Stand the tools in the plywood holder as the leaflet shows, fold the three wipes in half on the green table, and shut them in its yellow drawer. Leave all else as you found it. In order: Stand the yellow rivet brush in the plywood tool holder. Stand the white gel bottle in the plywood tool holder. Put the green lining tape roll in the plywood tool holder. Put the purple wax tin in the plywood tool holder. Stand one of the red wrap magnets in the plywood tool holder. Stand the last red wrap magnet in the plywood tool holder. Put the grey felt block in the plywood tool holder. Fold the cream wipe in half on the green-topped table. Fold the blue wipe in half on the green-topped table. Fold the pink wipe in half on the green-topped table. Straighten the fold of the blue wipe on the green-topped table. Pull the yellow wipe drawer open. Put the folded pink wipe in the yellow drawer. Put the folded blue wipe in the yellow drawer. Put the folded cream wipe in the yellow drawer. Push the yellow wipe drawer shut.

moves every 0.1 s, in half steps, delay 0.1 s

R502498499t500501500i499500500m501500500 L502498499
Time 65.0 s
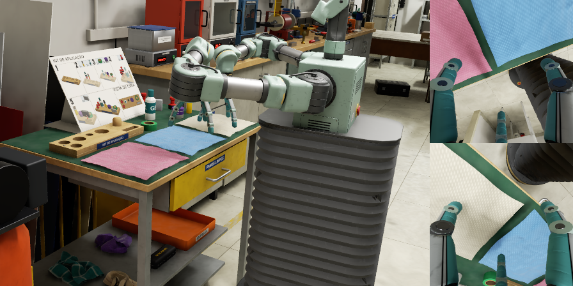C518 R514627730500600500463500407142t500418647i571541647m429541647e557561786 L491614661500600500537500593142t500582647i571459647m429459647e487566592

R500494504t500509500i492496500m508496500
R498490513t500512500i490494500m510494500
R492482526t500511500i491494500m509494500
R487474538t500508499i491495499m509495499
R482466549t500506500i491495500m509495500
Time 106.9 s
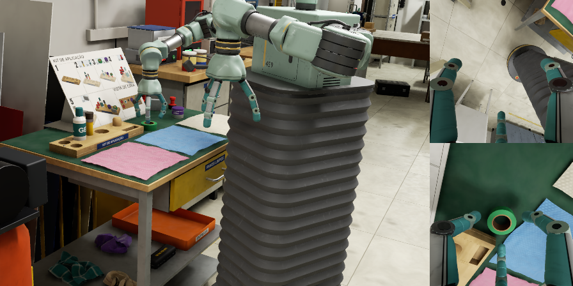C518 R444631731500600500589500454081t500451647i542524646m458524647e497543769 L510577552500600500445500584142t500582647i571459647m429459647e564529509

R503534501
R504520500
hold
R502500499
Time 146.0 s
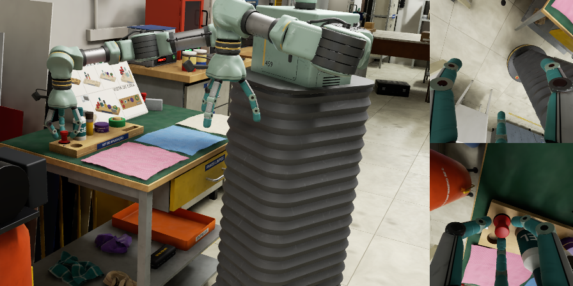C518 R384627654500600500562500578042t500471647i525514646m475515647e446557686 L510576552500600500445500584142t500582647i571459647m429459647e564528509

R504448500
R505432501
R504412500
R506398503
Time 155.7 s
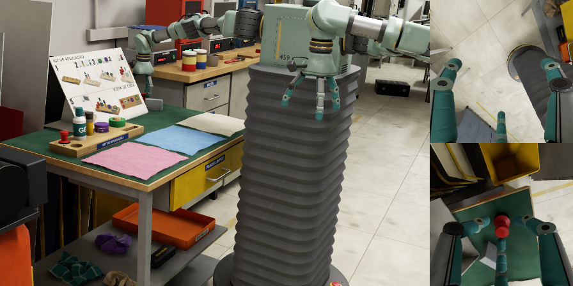C518 R426629827500600500597500523047t500468647i527516647m472516646e483547791 L571576585500600500413500550142t500582647i571459647m429459647e639528571

hold
hold
Rt500505500i495497500m504498501
hold
Rt500505500i495497500m504498500
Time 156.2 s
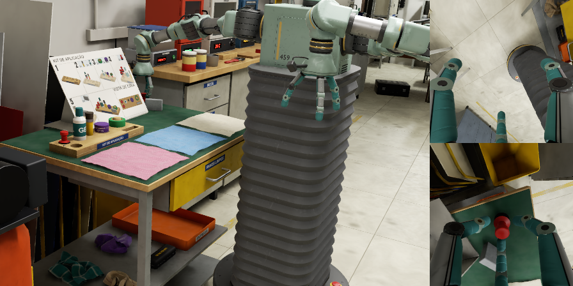C518 R426630827500600500597500523043t500471647i526515647m474515647e482548791 L571576585500600500413500550142t500582647i571459647m429459647e639528571

Rt500505500i495497500m505497500
Rt500505500i495497500m505497500
Rt500505500i495497500m505497500
Rt500505500i495497500m505497500
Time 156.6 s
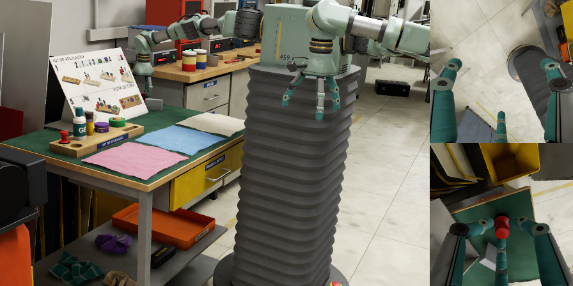C518 R426630827500600500597500523029t500478647i519511647m479512647e482548791 L571576585500600500413500550142t500582647i571459647m429459647e639528571

Rt500505500i495497499m506497499
Rt500505500i494497499m501499499
Rt500505500i499499499
Rt500503499i495498498m506497498
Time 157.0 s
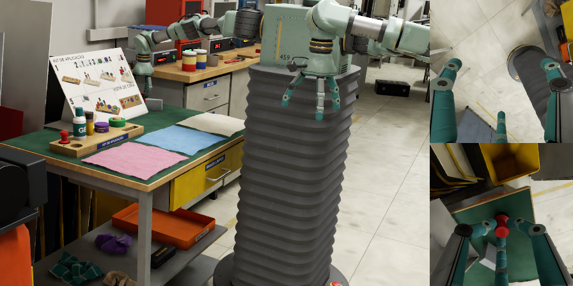C518 R426630827500600500597500523023t500482647i516509647m481511647e482548791 L571576585500600500413500550142t500582647i571459647m429459647e639528571

Rt500506497i490494495m513493495
Rt500508495i486492493m516492493
Rm514493493
Rt500509496
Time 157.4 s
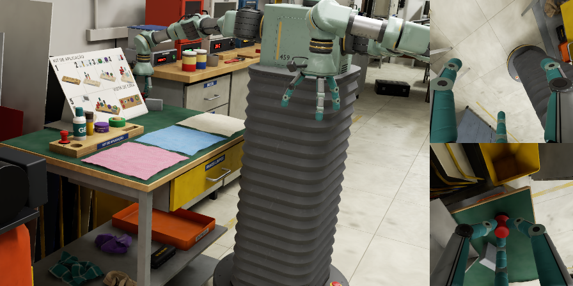C518 R426630827500600500597500523020t500483646i516509647m483510647e482548791 L571576585500600500413500550142t500582647i571459647m429459647e639528571

Rt500509496i486493493
hold
Rm514493493
Ri485493492m515493493
Rt500510495
R503494501m515492492
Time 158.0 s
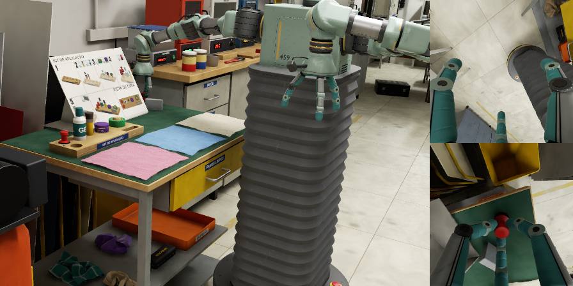C518 R426630827500600500597500523020t500483646i516508647m483509647e482548791 L571576585500600500413500550142t500582647i571459647m429459647e639528571

R503486501i484492492m516492492
R503474501t500510495
R503456501t500511495i484492491
R504440500m517492492
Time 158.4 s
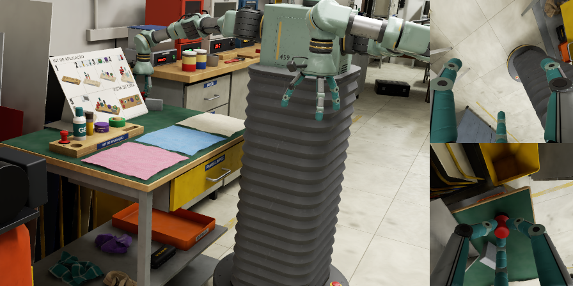C518 R426629827500600500597500523020t500483646i516509647m483509647e483547792 L571576585500600500413500550142t500582647i571459647m429459647e639528571

R508422493t500512495i482491491m518491491
R513412483
R525416460498496501500e552422530
R539428436497492499500e567428533
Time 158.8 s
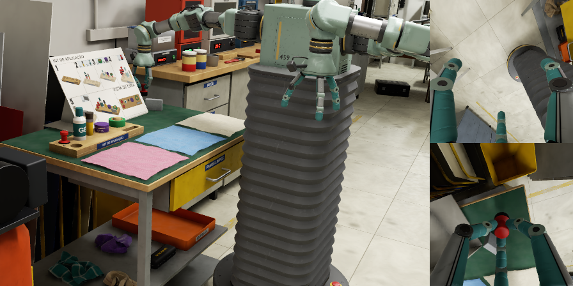C518 R427616825500600501597500523020t500483646i515509647m483509647e488533796 L571576585500600500413500550142t500582647i571459647m429459647e639528571

R551448415497480499500
R555466404500470500500
R558480397500462500500
R559486394500460500500
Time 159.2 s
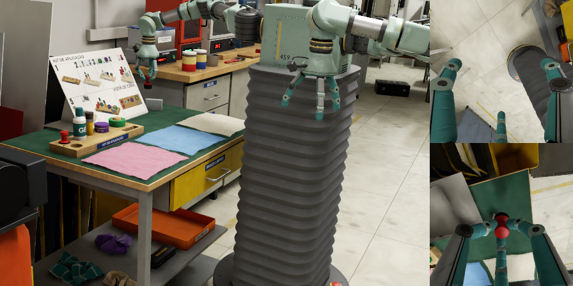C518 R433608814500600500595500532020t500483646i515509647m483509647e498525800 L571576585500600500413500550142t500582647i571459647m429459647e639528571

R559488394497460499500
R556488394497460499500e539474508
R548486391497458499500e525482504
R537484388498458501500e508482498
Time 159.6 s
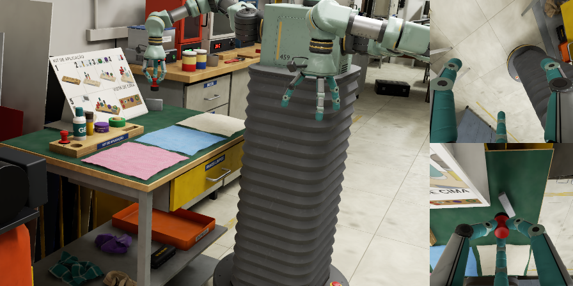C518 R443606796500600501585500553020t500483646i515509647m483509647e507519802 L571577585500600500413500550142t500582647i571459647m429459647e639528571

R521484389499460498500e486482492
R507484385499460498500
R494482386499460498500
R487482385500460500500
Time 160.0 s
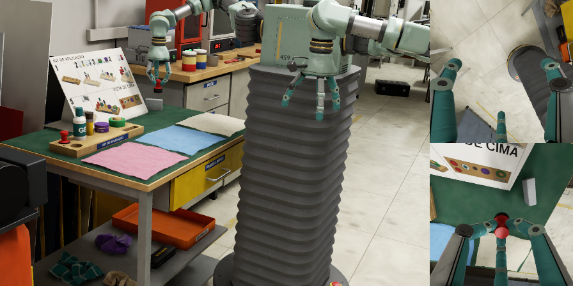C518 R447604777500600500570500571020t500483646i515509647m483509647e506516801 L571576585500600500413500550142t500582647i571459647m429459647e639528571

R482482385498458501500
R482482385498458501500e429502469
R482480385497458499500e424508465
R482480385500460500500e422510462
